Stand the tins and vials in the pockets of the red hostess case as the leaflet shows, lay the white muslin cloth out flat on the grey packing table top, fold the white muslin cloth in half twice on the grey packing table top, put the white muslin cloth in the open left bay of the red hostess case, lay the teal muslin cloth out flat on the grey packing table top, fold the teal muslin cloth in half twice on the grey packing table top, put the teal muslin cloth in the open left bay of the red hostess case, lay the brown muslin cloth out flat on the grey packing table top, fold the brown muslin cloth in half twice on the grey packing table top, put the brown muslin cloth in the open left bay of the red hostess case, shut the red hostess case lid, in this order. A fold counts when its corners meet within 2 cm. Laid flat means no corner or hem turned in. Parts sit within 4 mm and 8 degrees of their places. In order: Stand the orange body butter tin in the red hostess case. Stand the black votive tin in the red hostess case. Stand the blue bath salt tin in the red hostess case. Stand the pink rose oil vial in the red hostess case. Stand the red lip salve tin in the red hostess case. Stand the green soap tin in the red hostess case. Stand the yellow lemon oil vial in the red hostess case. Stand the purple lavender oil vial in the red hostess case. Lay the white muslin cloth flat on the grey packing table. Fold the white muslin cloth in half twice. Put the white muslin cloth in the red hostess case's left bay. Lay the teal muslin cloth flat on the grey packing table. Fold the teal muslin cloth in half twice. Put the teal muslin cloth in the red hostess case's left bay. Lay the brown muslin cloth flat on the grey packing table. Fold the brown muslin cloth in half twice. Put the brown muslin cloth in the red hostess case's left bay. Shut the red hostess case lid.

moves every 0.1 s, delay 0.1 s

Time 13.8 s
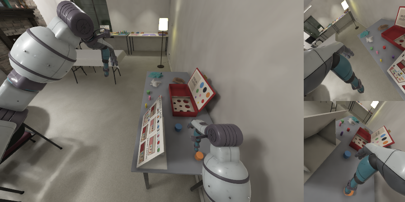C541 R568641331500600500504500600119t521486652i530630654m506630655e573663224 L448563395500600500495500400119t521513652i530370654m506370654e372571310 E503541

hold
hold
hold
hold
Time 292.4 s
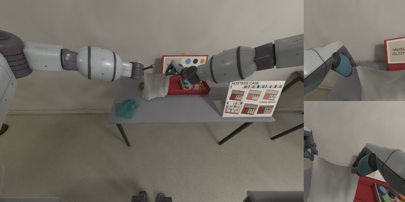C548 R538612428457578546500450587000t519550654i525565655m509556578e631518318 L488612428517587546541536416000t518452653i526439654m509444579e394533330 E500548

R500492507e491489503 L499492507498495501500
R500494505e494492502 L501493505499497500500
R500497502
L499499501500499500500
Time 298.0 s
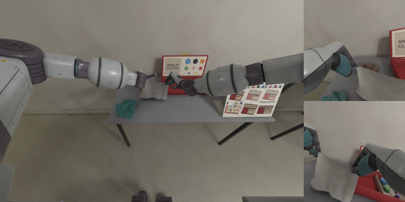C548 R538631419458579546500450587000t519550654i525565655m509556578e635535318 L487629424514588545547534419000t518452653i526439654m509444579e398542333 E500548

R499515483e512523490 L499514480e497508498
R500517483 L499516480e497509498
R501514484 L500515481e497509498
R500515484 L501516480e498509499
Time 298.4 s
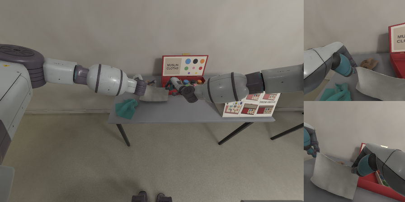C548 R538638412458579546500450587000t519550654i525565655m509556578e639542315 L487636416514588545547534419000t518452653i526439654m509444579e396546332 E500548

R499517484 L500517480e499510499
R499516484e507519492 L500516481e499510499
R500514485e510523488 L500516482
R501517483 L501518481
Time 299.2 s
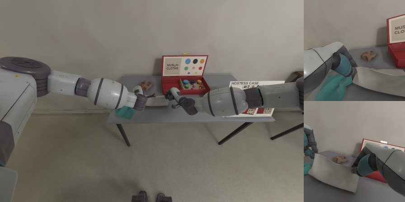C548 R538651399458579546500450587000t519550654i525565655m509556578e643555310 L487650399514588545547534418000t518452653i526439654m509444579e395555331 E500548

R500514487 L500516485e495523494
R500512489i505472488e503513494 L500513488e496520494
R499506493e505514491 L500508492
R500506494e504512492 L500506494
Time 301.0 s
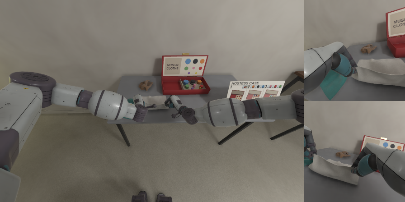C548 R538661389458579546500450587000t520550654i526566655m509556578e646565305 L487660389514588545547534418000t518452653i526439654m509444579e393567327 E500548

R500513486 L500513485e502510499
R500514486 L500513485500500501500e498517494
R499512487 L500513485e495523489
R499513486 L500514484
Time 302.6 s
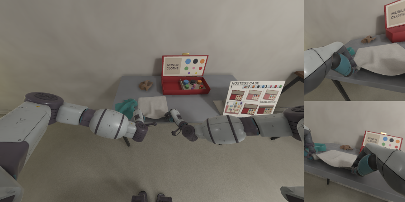C548 R538678369458579545500450587000t520550654i526566655m509556578e647579298 L487677367514588545547534418000t518452653i526439654m509444579e392586320 E500548

hold
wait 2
L499500500
L498501500
R501500499 L497501499
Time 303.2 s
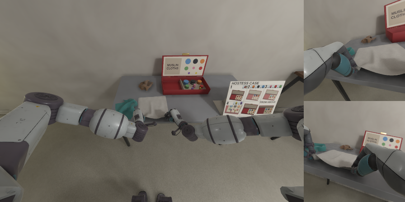C548 R538678370458579545500450587000t520550654i526566655m509556578e647579298 L487677367514588545547534418000t518452653i526439654m509444579e392586320 E500548

L496500498
R501501499 L495500498
L496501498
L497501499
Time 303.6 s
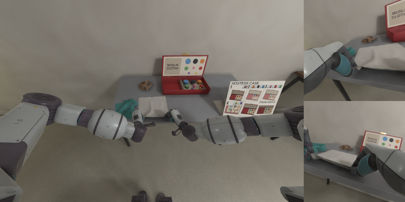C548 R538678369458579545500450587000t520550654i526566655m509556578e647579298 L485677367514588545547534418000t518452653i526439654m509444579e390585319 E500548

R501500499 L498500499
hold
R500500500
hold
hold
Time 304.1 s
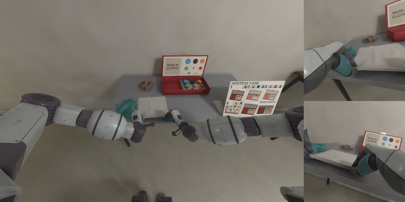C548 R538678369458579545500450587000t520550654i526566655m509556578e648580297 L485678366514588545547534418000t518452653i526439654m509444579e389585318 E500548

Rt504526489i504473488
Rt503517493i502482493m500499503 Lt505483494i502512495m500501503
Rt502499498i499501498m500498509 Lt504501499i499495500m500502509
Rt501486500i498513500m500499508 Lt504513501i498483501m500499510
Rt502484500i498518500m500499510 Lt504514500i497480501m500501510
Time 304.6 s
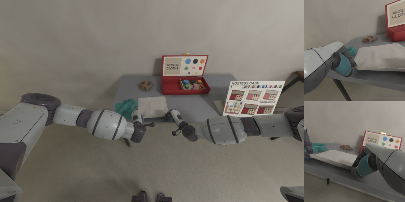C548 R538678369458579546500450587000t519548653i525567655m509554584e648580297 L485678366514588545547534418000t518453653i525436654m509446585e389585318 E500548

Rt501486501i498516500m500500507 Lt503513500i498482500m500500506
Rt500490501i499506500m500499504 Lt500505500i499493500
Rt500492501m500501502 Lt500501500i500499500
Rt499491501i500498500
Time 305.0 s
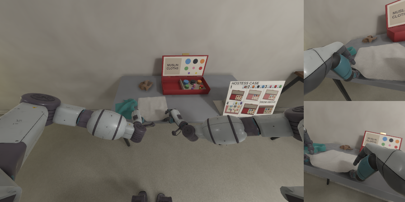C548 R538678369458579546500450587010t522539652i523583655m509554592e648579297 L485678367514588545547534418015t522466653i523417655m509446592e389585318 E500548

Rt499491501 Lt500499500
hold
Rt499491502
R500502499t499491502
Rt499490502
R501502497t498490502 L499500498
R502502495t498490502 L498499494
R503502492 L496499490e497499498
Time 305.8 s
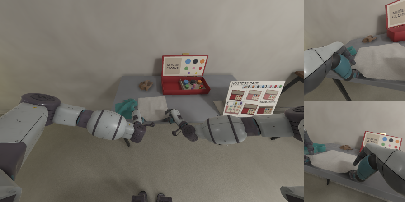C548 R538678369458579546500450587012t522536653i523582655m509555593e648579297 L485678366514588545547534418013t522465653i523418655m509445592e389586318 E500548

R503502489t497490502 L495498487e495500496
R504501487 L495496484e490507489
R505501486 L495496482e486512483
R505500485t497492501 L494495482
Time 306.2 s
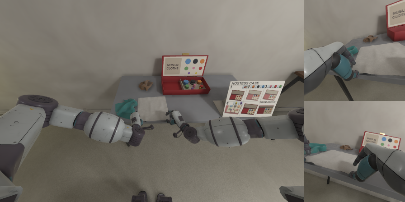C548 R540677365458579546500450587014t522534654i523582655m509555593e650579295 L483677361514588545547534418013t522465653i523418655m509445592e386587316 E500548

R505499485t497492501 L495492483
R504497487t500504499 L496489485500502500500
R504496487t501507499 L496486488500504500500
R503493488t501508499 L495486492500506500500
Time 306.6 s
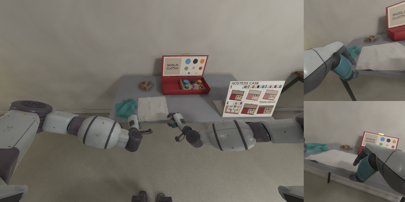C548 R542677360458579546500450587021t520526655i523582655m509555593e653578291 L481674354514588545547534418013t522465653i523418655m509445592e381588311 E500548

R502491489499500501500t501504499 L496487494500507500500e487484496
R501489492498500501500 L497488496500507500500e488484497
R502487494497500500500 L499489497500507500500e488486496
R501487495496500500500 L498490498500507500500e488486495
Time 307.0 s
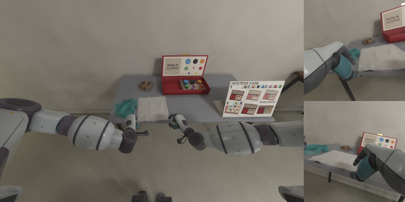C548 R543673355458579545501451587013t521534653i523582655m509555593e656576288 L479668351518588544539534415013t522465653i523418655m509445592e376582309 E500548

R501486496496499500500 L498491499500507500500
R501486497496500500500 L499491499500507499500
R500485497495500500500e505484499 L499491499500507499500
R500485498495500500500 L499490499500507500500
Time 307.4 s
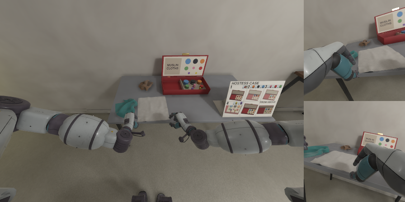C548 R543668353458581541500455590013t521534653i523582655m509555593e659571286 L479663350522588542530535411013t522465653i523418655m509445592e370576306 E500548

R501485500495500500500 L498490500500507500500
R501488499495500500500 L499493500499506500500
R500489500496499500500 L500493500500505500500
R500493500 L500495500500504500500
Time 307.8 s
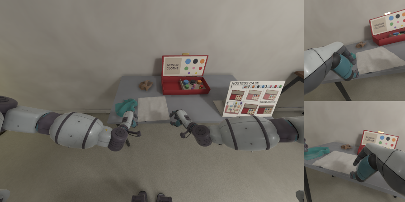C548 R543661352458584534501463593013t521534653i523581655m509555593e661565285 L478659349526588539520534408013t522465653i523418655m509445592e366571304 E500548

R500495500498500500500 L500497500500503500500
Le498495500
hold
hold
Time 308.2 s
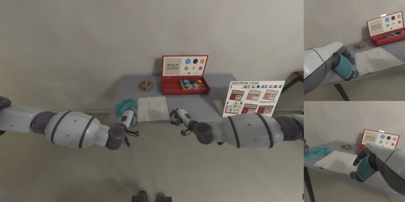C548 R543658352458585531500466594013t521534653i523581655m509555593e661563285 L479658349528588538516535408013t522465653i523418655m509445592e364569303 E500548

hold
R500499506500498499500t500498500i500502500 L502500502499502500500t500502500i500498500
R499498512500496498500t500496500i499504500 L505499504499504501500t500504500i500496500
R498498520499493497500 L509498506498507501500e499497500
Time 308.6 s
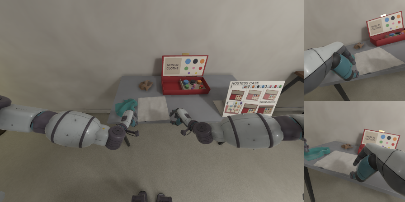C548 R543658353458585531499466594014t521534653i523582655m509555593e661562285 L479658349529588537515534407014t522466653i523418655m509445592e364568303 E500548

R498498525498491496500 L512499507498510502500i499498500e497499497
R498496531498488496500i500501500 L515498508498512503500t500501500e499494501
R498494534498487496500 L517496509497514503500e503487507
R499496534498487495500 L518497510497514503500e505484511
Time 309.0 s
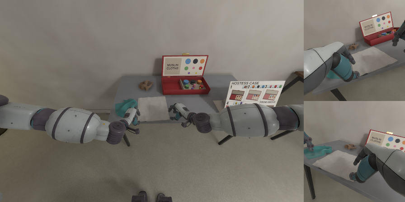C548 R542657363458588524485468593019t521531653i522585655m509555593e659557290 L484657352530590531501532405019t521469653i522415655m509445592e364567303 E500548

R498497534498486495500 L518499510497514503500e507483513
R497496534498486495500 L518498509498514503500e509482514
R497498532498487495500e477473530 L518498509498515503500
R497498531499487494500e475475530 L518498509498515503500
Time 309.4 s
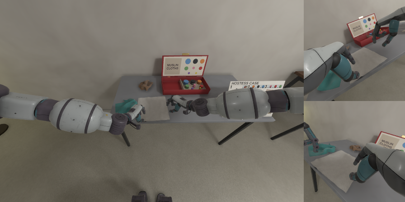C548 R542656375460591514467471590019t521530653i523585655m509555593e653548300 L491657355531593522483528406019t521469653i522414655m509445592e368560309 E500548

R498498531500486494500e477482525 L518498509498514503500
R497498529500486495500 L519498508498514504500
R497499528499487495500 L519498508498514504500
R497499527500487495500 L519498508499514504500e524473522
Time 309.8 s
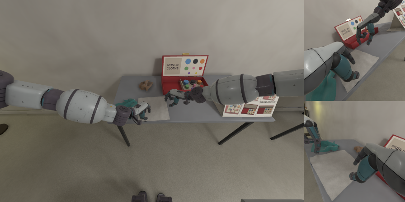C548 R541656388465594506447475581019t521530653i523586655m509555593e644541311 L499656358530595513461525411019t521469653i522414655m509445592e374552316 E500548

R497499526500486495500e490519509 L519499508499514504500e527471523
R497499524501486495500e491526507 L519499508499514504500e527475520
R498500523501487495500e490527507 L519499507499514504500e527478518
R496499522502487496500e488526508 L518499506500514504500e529478518
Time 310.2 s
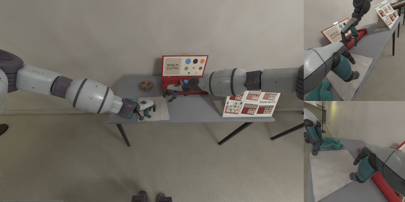C548 R539655399471596498430480568019t521530653i523586655m509555593e638548315 L506656361526596506442521421019t521469653i522414655m509445592e385542325 E500548

R496500520502487497500e485522510 L518500506500514504500
R496501518502487497500 L518501506501514504500
R495501517502486496500 L517500506501514504500
R496504515502486495500 L516502504501514504500
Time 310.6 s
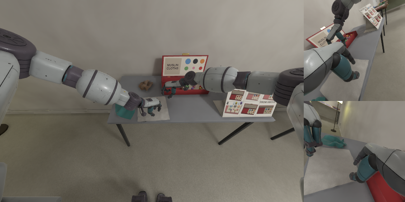C548 R537655409478597495415483550019t521530653i523586655m509555593e632557320 L515656364520598502424517437019t521469653i522414655m509445592e397533332 E500548

R495503515503487496500 L516502505501514504500
R495504514503487496500 L516504504501514504500
R496505513503486496500 L517505504501514504500
R496506513503486496500 L516505504501514504500
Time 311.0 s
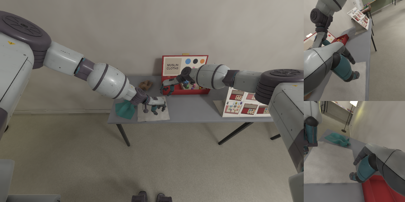C548 R536657415485599495406487531019t521530653i523586655m509555593e622562326 L521658366514599499412513455019t521469653i522414655m509445592e410528337 E500548

R496507513503487495500e471504515 L516506504502514504500
R495509513503487495500e469503515 L517508504502514504500
R494510513503487496500 L517510504501514504500
R495517513503487496500 L519516505501513504500
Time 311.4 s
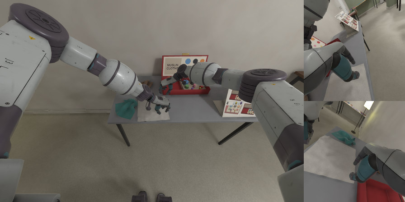C548 R534660421492600497401492510019t521530653i523586655m509555593e610565332 L528660368508600500403508475019t521469653i522414655m509445592e424525341 E500548

R496522515503488496500 L520520506502512504500
R497525512501492497500 L516523505501508503500
R498526507500497498500 L510524504
R499521504 L504521502
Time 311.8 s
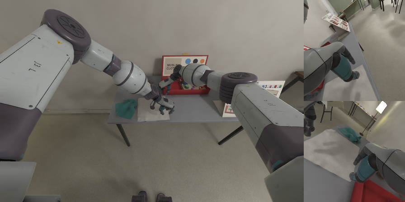C548 R533669427496600499400496493019t521530653i523586655m509555593e594573336 L535669370503600500400503492019t521469653i522414655m509445592e438529344 E500548

R500514502501500499500 L502514500
R500506501 L501506500
L501502499
hold
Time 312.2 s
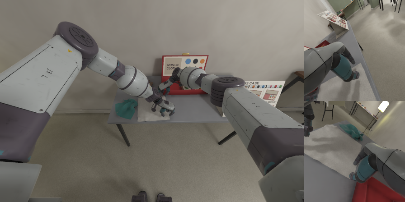C548 R533676428497600500400497493019t521530653i523586655m509555593e588578337 L537675370503600500400503492019t521469653i522414655m509445592e440535345 E500548

hold
R500504500 L500503500
R500506500 L500506500
R499506500 L500507500
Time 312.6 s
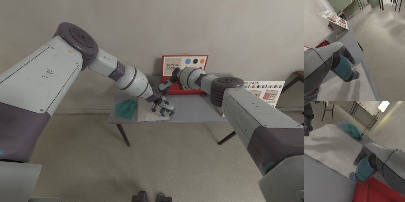C548 R533676428497600500400497493019t521530653i523586655m509555593e588578337 L537676370503600500400503492019t521469653i522414655m509445592e440536345 E500548

R500504500 L500504501
L500501501
R501501500 L500501500
hold
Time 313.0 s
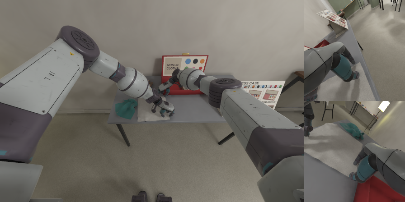C548 R533678428497600500400497493019t521530653i523586655m509555593e587580336 L537678370503600500400503492019t521469653i522414655m509445592e440538345 E500548

hold
R500501500 L500501500
R500502500 L500502500
hold
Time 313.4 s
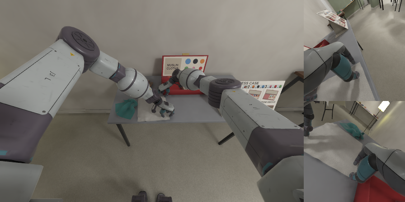C548 R533679428497600500400497493019t521530653i523586655m509555593e586580336 L537678370503600500400503492019t521469653i522414655m509445592e440538346 E500548

hold
hold
hold
R500502500 L500501500
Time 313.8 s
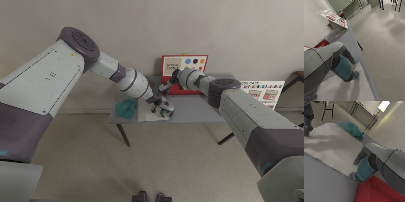C548 R533679428497600500400497493019t521530653i523586655m509555593e586580336 L537678370503600500400503492019t521469653i522414655m509445592e440539346 E500548

L500502500
Re499497501
R500500500
hold
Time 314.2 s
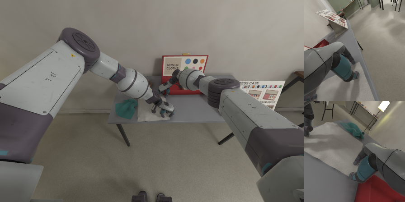C548 R533679428497600500400497493019t521530653i523586655m509555593e586580336 L537679370503600500400503492019t521469653i522414655m509445592e440539345 E500548

hold
hold
hold
hold
R500500501
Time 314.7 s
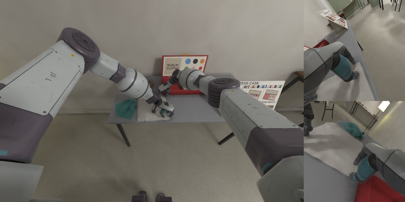C548 R533679428497600500400497493019t521530653i523586655m509555593e586579337 L537679370503600500400503492019t521469653i522414655m509445592e440539345 E500548

hold
hold
hold
R500501500 L500501500
R500502500 L500502500
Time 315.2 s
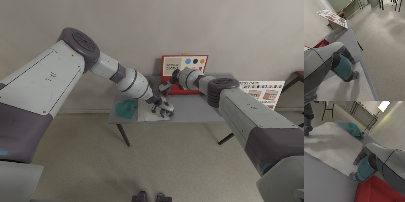C548 R533679428497600500400497493019t521530653i523586655m509555593e585580337 L537679370503600500400503492019t521469653i522414655m509445592e440539345 E500548

hold
hold
hold
hold
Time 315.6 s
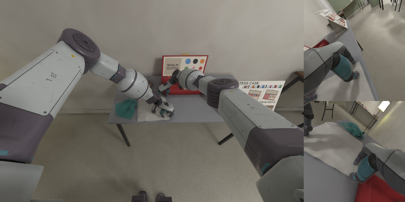C548 R533680428497600500400497493019t521530653i523586655m509555593e585580337 L537679370503600500400503492019t521469653i522414655m509445592e440539345 E500548

hold
hold
R500501500 L500501500
R500502500 L500502500
hold
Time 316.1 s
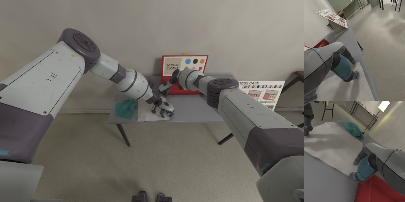C548 R533680428497600500400497493019t521530653i523586655m509555593e585580337 L537680370503600500400503492019t521469653i522414655m509445592e440540346 E500548

hold
hold
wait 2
R499501500 L498501500
R497501500 L497501500
